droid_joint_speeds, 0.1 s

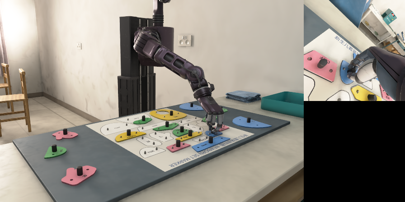R joints 87 55 -117 61 74 -34 46, 598 -442 33, -2 -2 -100, 93 -38 -1, 7, tips 13 27 104, 20 46 105, 5 48 105, -9 35 51, -18 34 46. Torso joints 637. Base. Camera 923 -1258 333, -57 79 -23, 81 59 0

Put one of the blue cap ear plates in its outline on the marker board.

[-0.01, -0.02, 0.01, -0.04, 0.04, 0.01, -0.04, 1.00, 0.000, 0.000, 0.000, 0.000, 0.000, 0.000, 0.000, 0.000, 0.000, 0.000, 0.000, 0.000, 0.000, 0.000, 0.000, 0.000, 0.000, 0.000, 0.00]
